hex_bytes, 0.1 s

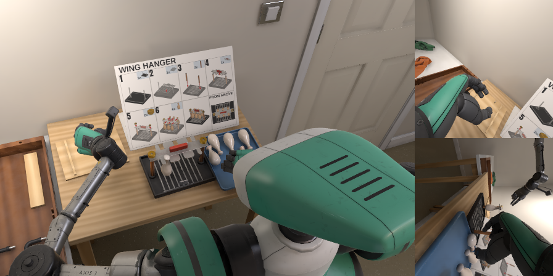R 166 1089 831, -36 66 65, -91 -9 -41, 26, tips 15 19 124, 15 75 125, 7 44 74, -10 40 66, -22 39 60. L -252 951 822, 12 64 76, 99 -1 -15, 29, tips 15 -24 124, 24 -69 125, 6 -69 125, -10 -40 66, -22 -40 60. Base. Camera 1166, 6 76 65, 100 -8 0

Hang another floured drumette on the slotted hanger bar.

7818578AA7DC822890BB3800800800800800800800800800800800800800800800800800800800800800B1B800800800800800800800800800800800800800800800800800800
